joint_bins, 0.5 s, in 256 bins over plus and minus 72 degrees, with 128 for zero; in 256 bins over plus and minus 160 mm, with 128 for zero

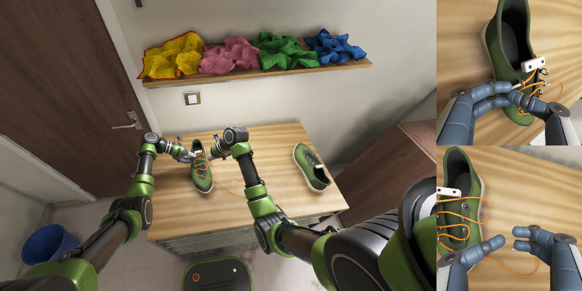R joints -10 13 97 29 -94 86, 599 -103 1034, 36 -13 -92, 20 -96 21, 10, tips 0 -14 129, 12 13 131, -12 13 131. L joints 0 30 52 65 -95 68, 630 52 978, 5 -46 -88, -30 -85 43, 0, tips 0 3 127, 12 -5 130, -12 -3 129. Torso joints 790. Base. Camera 108 -11 1787, 59 -9 -80, -15 -99 0

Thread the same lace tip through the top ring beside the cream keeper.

128 128 128 128 128 128 21 128 128 128 128 128 128 128 128 128 129 127 129 128 127 128 1 128 130 129 128 127 129 128 127 129 128 128 128 128
